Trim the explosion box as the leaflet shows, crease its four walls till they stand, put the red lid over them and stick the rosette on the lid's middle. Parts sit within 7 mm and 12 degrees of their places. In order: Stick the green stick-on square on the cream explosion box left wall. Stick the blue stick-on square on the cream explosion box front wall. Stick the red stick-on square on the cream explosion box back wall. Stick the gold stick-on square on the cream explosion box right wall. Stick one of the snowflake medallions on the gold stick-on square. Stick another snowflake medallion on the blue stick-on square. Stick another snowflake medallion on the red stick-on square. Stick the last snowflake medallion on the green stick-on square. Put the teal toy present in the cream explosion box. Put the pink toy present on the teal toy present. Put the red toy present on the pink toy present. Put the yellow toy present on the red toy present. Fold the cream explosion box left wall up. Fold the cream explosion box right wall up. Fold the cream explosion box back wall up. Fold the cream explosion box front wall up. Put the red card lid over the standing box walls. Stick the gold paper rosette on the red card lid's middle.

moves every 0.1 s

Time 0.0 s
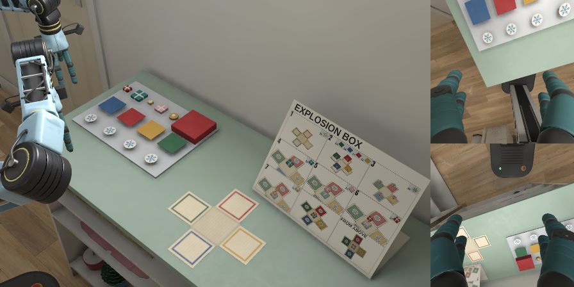C543 R400699474500600500451500587112t519434631i519566631m481566631r481434631e418658401 L385709555500600500549500413112t519566631i519434631m481434631r481566631e313666577

R499500499 L499499499
B502497498
B506491493
B512481486
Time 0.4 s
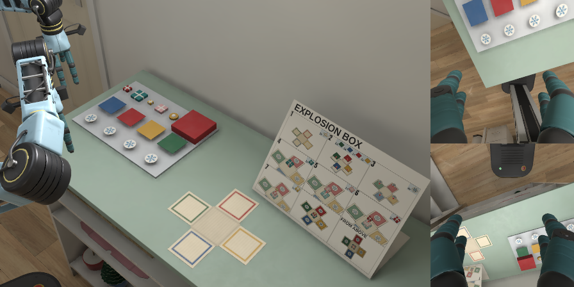C543 R402699472500600499452501588112t519434631i519566631m481566631r481434631e419658399 L388709554500600499548499412112t519566631i519434631m481434631r481566631e315666577

L503500497 B518472478
B523463472
B528456467
B531450463
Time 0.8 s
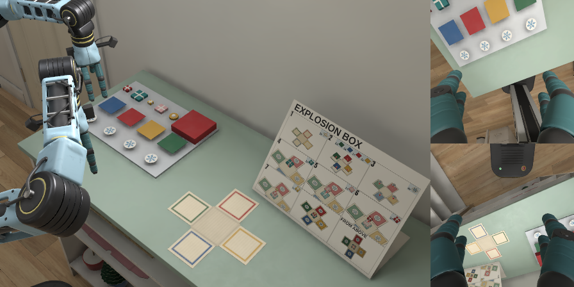C543 R422699454500600500460500591112t519434631i519566631m481566631r481434631e430658382 L414709537500600500540500408112t519566631i519434631m481434631r481566631e341666568

B533445459
B535443457
B535442456
B535443457
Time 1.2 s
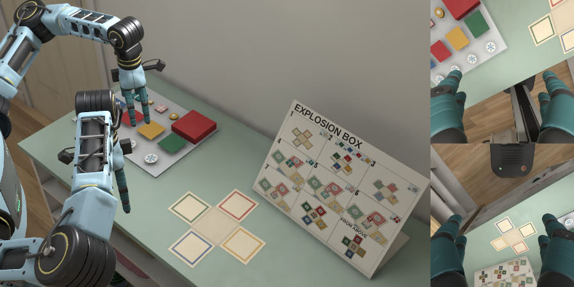C543 R445699426500600500472500596112t519434631i519566631m481566631r481434631e444658355 L449710509500600500528500404112t519566631i519434631m481434631r481566631e378666550

B533445459
B531450463
B527456467
B523464472
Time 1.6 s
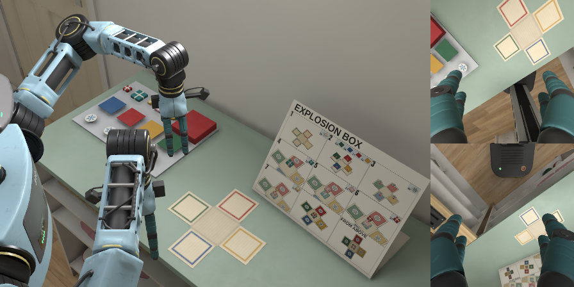C543 R462699400500600500482500598112t519434631i519566631m481566631r481434631e454658328 L475709482499600500518500402112t519566631i519434631m481434631r481566631e410666529

B518472478
B512481486
B506491493
hold
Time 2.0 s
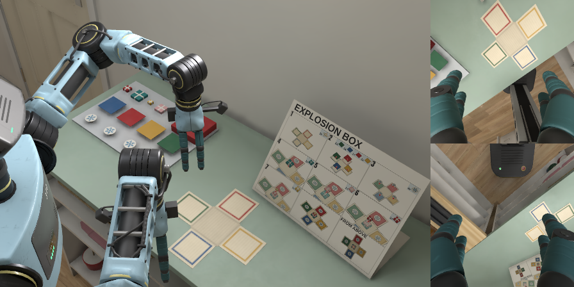C543 R467699390500600500486500599112t519434631i519566631m481566631r481434631e457658317 L483709472499600500514500401112t519566631i519434631m481434631r481566631e423666520

hold
hold
hold
hold
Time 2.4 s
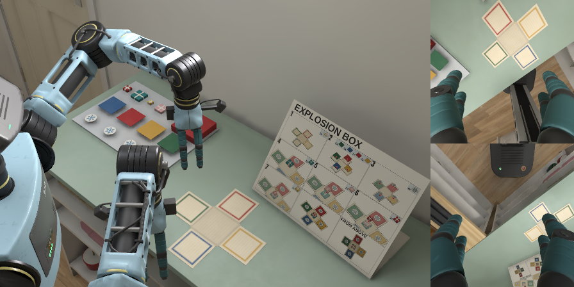C543 R467699392500600500486500599112t519434631i519566631m481566631r481434631e457658317 L482709473500600500514500401112t519566631i519434631m481434631r481566631e423666520

hold
hold
hold
R499501500 L499501500
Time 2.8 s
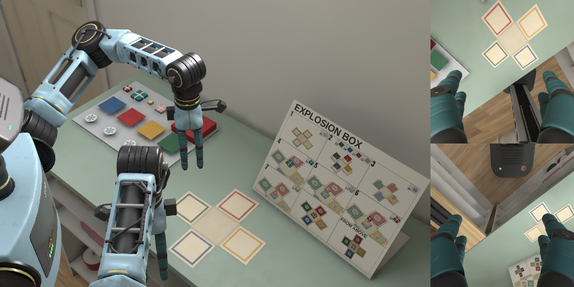C543 R467699392500600500486500599112t519434631i519566631m481566631r481434631e457658317 L482709473500600500514500401112t519566631i519434631m481434631r481566631e423666520

R499506499e501507500 L499506499e501506499
R499514499e501514500 L499513499e501514499
R499518499e500520501 L499518499e501519499
R499516500e500518501 L499516500e501518499
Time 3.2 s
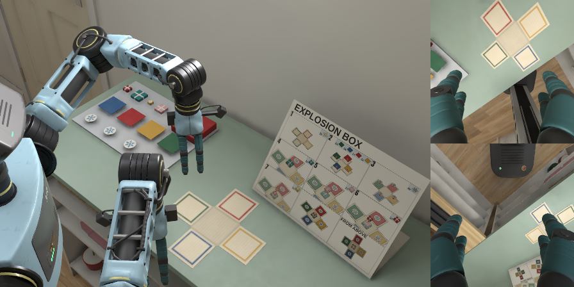C543 R467704391500600500486500599112t519434631i519566631m481566631r481434631e457662317 L482714473500600500514500401112t519566631i519434631m481434631r481566631e423670520

R499509500
L499503500
hold
hold
L496506509500497500500t500493500i500507500m500507500r500493500
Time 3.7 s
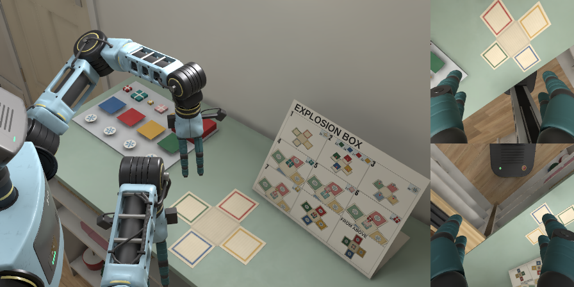C543 R467705392500600500486500599112t519434631i519566631m481566631r481434631e457664317 L482716473500600500514500401112t519566631i519434631m481434631r481566631e423673520

L493514521500494500500t500488500i500512500m500512500r500488500
L490522535500490500500t500488500i500512500m500512500r500488500
L487527544500488500500t500490500i500511500m500511500r500489500
L486531548500487500500t500492501i500513502m500513502r500487502
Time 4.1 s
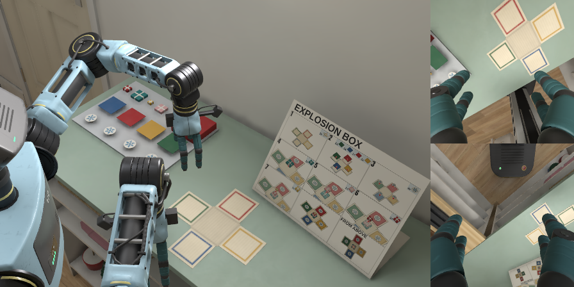C543 R467705391500600500486500599112t519434631i519566631m481566631r481434631e457664317 L480722483500600500524500403090t519553631i519446631m481446631r481554631e417678525

L486532550500486500500t500497500i500503500m500503500r500497500
R499500499 L486532550501486500500t500490500i500514500m500514500r500486500
L485532551501486500500t500479499i500530497m500530497r500470497
L485532551501486500500t500502499i500497499m500497499r500503499
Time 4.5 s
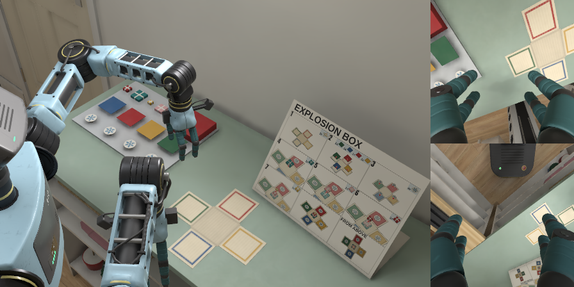C543 R467706392500600500486500599112t519434631i519566631m481566631r481434631e457665317 L476733501500600499540499408063t519541632i519461632m481461632r481539632e406687532

L485533551501485500500
L486532551501485500500
L486532551501485500500
L485532551501486500500t500502500
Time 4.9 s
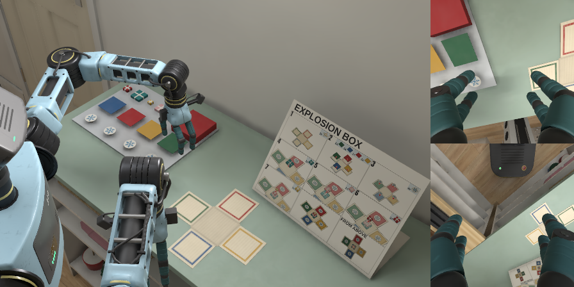C543 R467706392500600500486500599112t519434631i519566631m481566631r481434631e457665317 L471745519500600499555499417081t519549631i519452631m481452631r481548631e396694534

L486532550501486500500
L486531549501486500500
L487529547502487500500
L489525540502489500500
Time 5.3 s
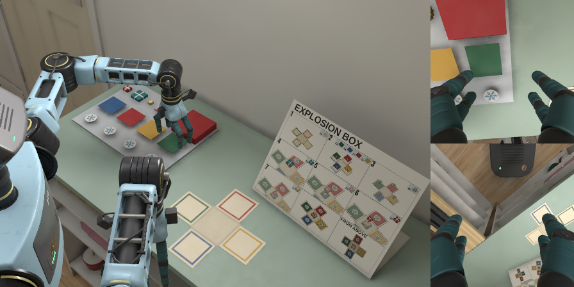C543 R467706392500600500486500599112t519434631i519566631m481566631r481434631e457665317 L467756536500600499568499427083t519550631i519450631m481450631r481550631e390698534

L491519530502492500500
L495510518501495499500
hold
L499500501
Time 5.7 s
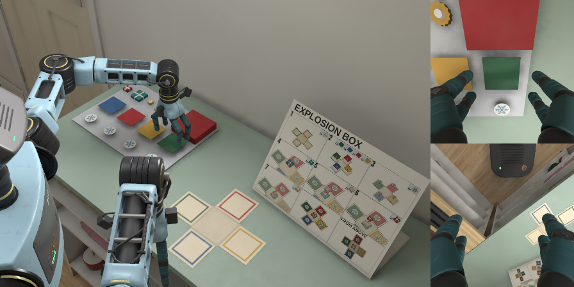C543 R467706392500600500486500599112t519434631i519566631m481566631r481434631e457665317 L465761545500600500574500432083t519550631i519450631m481450631r481550631e389699535

L499499499
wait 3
L499498498
hold
hold
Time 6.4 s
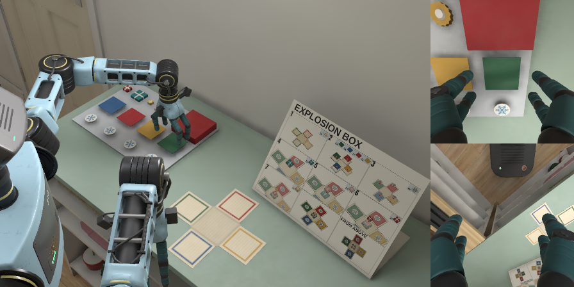C543 R467706392500600500486500599112t519434631i519566631m481566631r481434631e457665317 L465761545500600500574500432083t519550631i519450631m481450631r481550631e389699534

hold
L499511499500499500500
L499523499
L499531499
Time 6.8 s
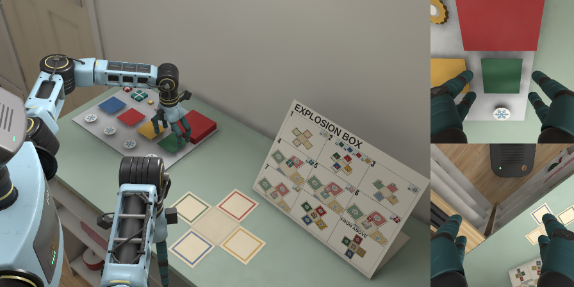C543 R467706392500600500486500599112t519434631i519566631m481566631r481434631e457665317 L465766545500600500574500433083t519550631i519450631m481450631r481550631e389699534

L499529499
L498519499
L498509499
hold
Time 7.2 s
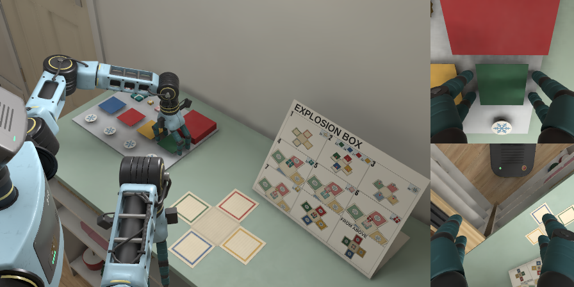C543 R467706392500600500486500599112t519434631i519566631m481566631r481434631e457665317 L464773545500600500574500433083t519550631i519450631m481450631r481550631e390700535

Lt500494500i500505500m500505500r500495500
hold
Lt500494500
Lt500495500i500505500m500505500r500495500
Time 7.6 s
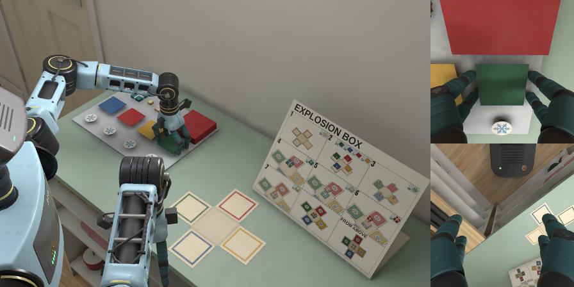C543 R467706392500600500486500599112t519434631i519566631m481566631r481434631e457665317 L464773545500600500574500433072t519543631i519455631m481455631r481545631e390700535

Lt500498500i500502500m500502500r500498500
Lt500497500i500504500m500504500r500496500
Lt500497500i500504500m500504500r500496500
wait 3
L499487499
L500476497
